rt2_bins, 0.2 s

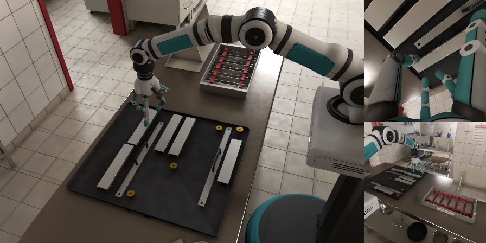R 770 45 86, 0 0 -100, 100 0 0, 50, tips 0 -33 147, 111 -36 130, 19 26 147, -19 27 147, -109 -35 133. Base. Camera 278 907 933, 27 -67 -69, -94 -34 -4

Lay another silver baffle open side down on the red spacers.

0 136 152 118 128 128 128 175 128 128 128 128 128 128 128 128 128 128 128 128 128 128 128 128 128 128
